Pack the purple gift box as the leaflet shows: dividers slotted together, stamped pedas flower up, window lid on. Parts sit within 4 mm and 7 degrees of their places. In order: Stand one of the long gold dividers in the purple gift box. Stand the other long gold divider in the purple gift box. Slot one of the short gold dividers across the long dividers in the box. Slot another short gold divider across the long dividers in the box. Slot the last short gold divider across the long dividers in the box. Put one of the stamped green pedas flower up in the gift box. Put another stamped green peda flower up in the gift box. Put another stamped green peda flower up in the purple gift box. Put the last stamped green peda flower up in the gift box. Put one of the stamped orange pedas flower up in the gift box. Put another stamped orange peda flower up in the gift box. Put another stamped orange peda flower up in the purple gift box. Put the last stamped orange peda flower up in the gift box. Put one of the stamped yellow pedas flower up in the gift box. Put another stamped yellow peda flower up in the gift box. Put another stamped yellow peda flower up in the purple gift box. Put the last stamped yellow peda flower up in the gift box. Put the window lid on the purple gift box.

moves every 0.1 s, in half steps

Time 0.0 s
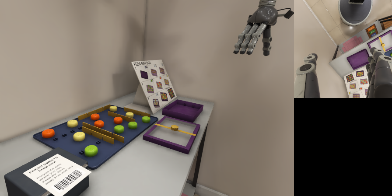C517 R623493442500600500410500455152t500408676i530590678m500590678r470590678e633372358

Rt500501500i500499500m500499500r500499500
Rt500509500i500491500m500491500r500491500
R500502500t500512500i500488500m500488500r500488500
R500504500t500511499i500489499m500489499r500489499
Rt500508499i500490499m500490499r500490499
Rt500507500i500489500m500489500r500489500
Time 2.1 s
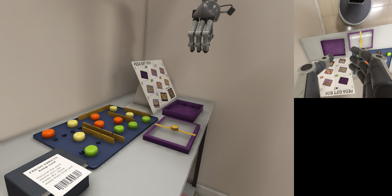C517 R556494436500600500439500421047t500461676i530531678m500531678r470531678e602372366

Rt500509498i500494499m500494499r500494499 B518501569
Rt500505500i500499500m500499500r500499500 B517501563
R503500501t500509498i500497499m500497499r500497499 B515501558
Rt500501501i500503501m500503501r500503501 B513501549
Rm500502500r500502500 B510501538
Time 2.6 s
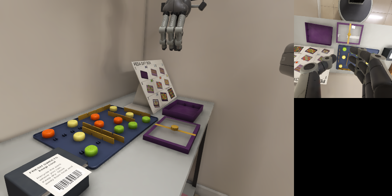C517 R524494421500600500459500409036t500469675i530528678m500528678r470528678e585372363

B507501527
R502498503i500501500m500501500r500501500 B504500516
R504498502
hold
hold
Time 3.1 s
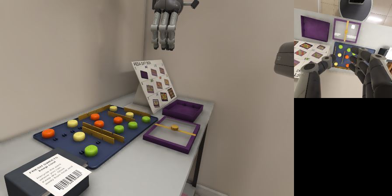C517 R518493417500600500464500407040t500467676i530531678m500530678r470530678e582372362

hold
hold
R500502500
R500510500e500510500
R500524500e500524500
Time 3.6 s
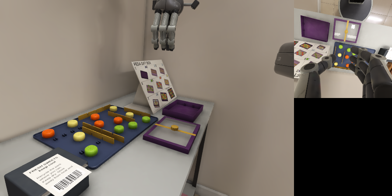C517 R518494417500600500464500407040t500467676i530531678m500530678r470530678e582373363

R500536500e500536500
R500546500e498542501
R500552500e498544504
R500546500e499542503
R500540500e502540499
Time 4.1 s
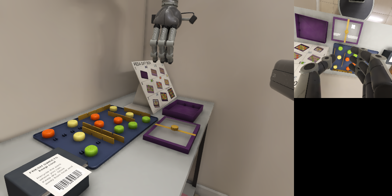C517 R518507417500600500464500407040t500467676i530531678m500530678r470530678e581384363

R502540499e500540500
R502538499e502540499
R500540500e500540500
R500538500e499540498
R500540500e500540500
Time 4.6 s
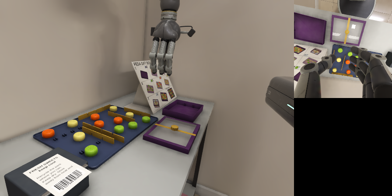C517 R518518417500600500464500407040t500467676i530531678m500530678r470530678e581395363

R500540500e500540500
R500538500e500540500
R500534500e501538497
R500526500e504536495
R500514500e504524495
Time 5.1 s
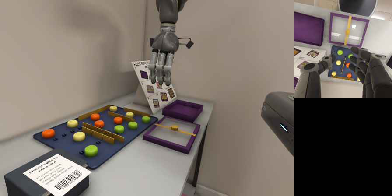C517 R518528417500600500464500407040t500467676i530531678m500530678r470530678e582406363

R500504500
hold
hold
hold
R497502499500502500500t500501500i500499500m500499500r500499500
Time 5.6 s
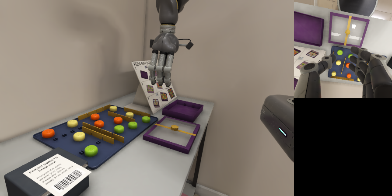C517 R518528417500600500464500407040t500467676i530531678m500530678r470530678e582407362

R484508505500510500500t500510500i500490500m500491500r500491500
R469514511498520501500t500512500i500487500m500488500r500488500
R454522514498528501500t500512500i500488500m500488500r500488500
R446526516498534501500t500507498i500496499m500497499r500497499
R442526517498536501500t500503500i500497500m500498500r500498500
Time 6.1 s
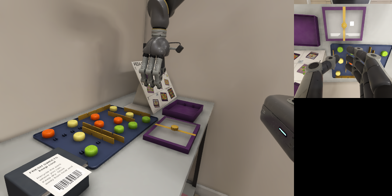C517 R508532420500600499446499416016t500479676i530518678m500519678r470519678e575411369

R442526517499536503500t500506498i500496499m500497499r500497499
R442526517499536503500t500514495i500491497m500492498r500492498
R444526517499536503500t500501500i500499500m500499500r500499500
R443526519499536503500t500506498i500497499m500497499r500497499
R443526519499536503500t500494503i500504502m500502502r500502502
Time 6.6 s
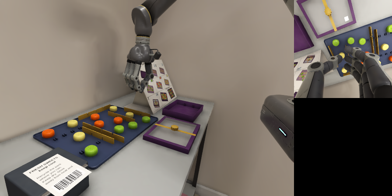C517 R492540425498600498420497440006t500486674i530513677m500515677r470515677e562420377

R443526516499536503500i500503501
R443526516501536504500m500502501r500502501
R442526517501536504500
R443524516499536503500
R443526516499536503500
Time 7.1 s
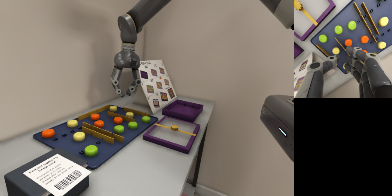C517 R476547429496600498404495471011t500482676i530516678m500516678r470516678e550430381

R443526519501536504500
R443526519501536504500
R443526516501536504500
R443526516502536503500
R442526517502536503500
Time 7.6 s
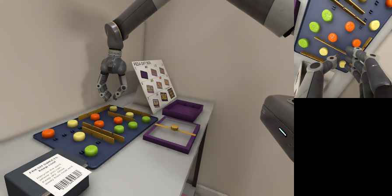C517 R460554434493600500400493506011t500482676i530516678m500516678r470516678e538443383

R442526517502536503500
R443528519502536503500
R442528517502536506500
R446530516501536504500
R454532514502530503500
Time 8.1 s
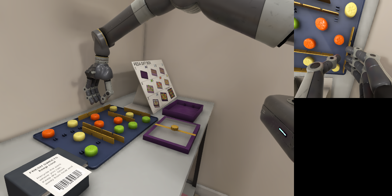C517 R444562439491600503409491540011t500482676i530516678m500517678r470516678e527460383

R463534510502520503500
R482520505502510503500
R497504502501504502500
hold
R500500500
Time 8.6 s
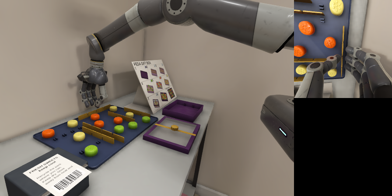C517 R440566441491599505414489549011t500482676i530516678m500517678r470517678e523468383

R498504501
R498512501
R498522501
R497530499
R497530499
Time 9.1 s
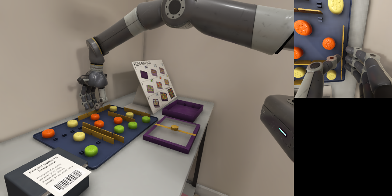C517 R439571441491599505414489549011t500482676i530516678m500517678r470517678e523471384

R500526500
R500520500t500504500i500496500m500496500r500496500
R500512500t500505500i500495500m500495500r500495500
R500506500i500495500m500495500r500495500
Rt500505500i500495500m500495500r500495500
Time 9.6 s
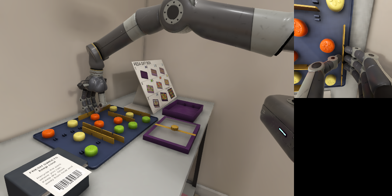C517 R439575441490599505414489549004t500486676i530512678m500512678r470512678e522473384

Rt500505500i500495500m500495500r500495500
Rt500502500i500495500m500495500r500495500
Rt500504498i500499499m500499499r500499499
R500496500t500508496i500497498m500497498r500497498
R500472500t500512494i500496497m500496497r500496497
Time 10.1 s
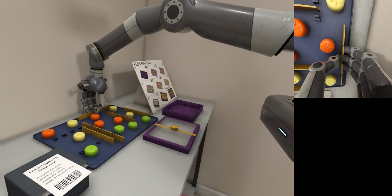C517 R439575441490599505414489549000t500488676i530510678m500510678r470510678e522473384

R500442500
R500414500i500494498m500494498r500494498
R500398500
R500392500
R500392500
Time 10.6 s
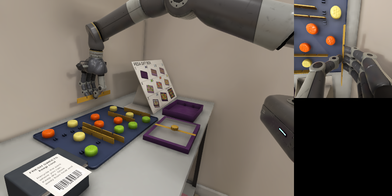C517 R439552441490599505414489549000t500488675i530509678m500509678r470509678e525462382

R500392500
R503394501
R503394501
R506394501
R517394503
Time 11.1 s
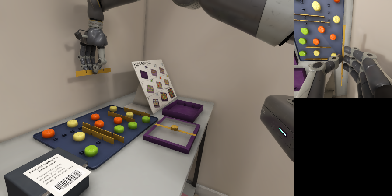C517 R439522441490599505414488549000t500488675i530509678m500509678r470509678e527456381

R532400508
R549408513
R566420516501500497500
R581440518
R594458522
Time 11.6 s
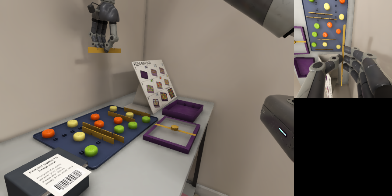C517 R454499444491599506413489549000t500488675i530509678m500509678r470509678e537440379

R601474527502502499500
R603486526
R603496526
R603500526
R606500526501502497500
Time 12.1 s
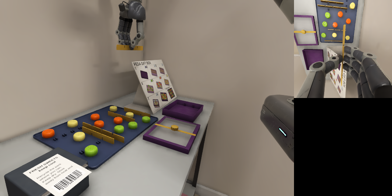C517 R482496452491599507414488549000t500488675i530509678m500509678r470509678e556422374

R605498524
R603498526
R603500526502500499500
R603500526
R603500526501502497500
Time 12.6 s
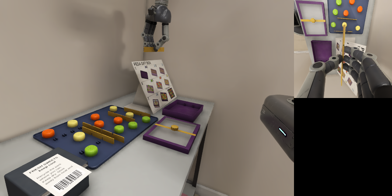C517 R511496458491599509414488550000t500488675i530509678m500509678r470509678e571413370

R604504527501502497500
R601512527
R599526523502500499500
R594542522
R580560519501502497500
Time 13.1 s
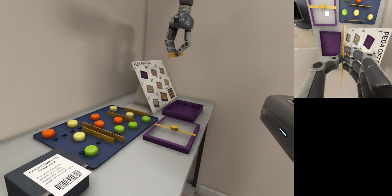C517 R539501465492599510414488550000t500488675i530509678m500509678r470509678e580410369

R564578518
R544592512
R529600507502500499500
R514604503
R504606499
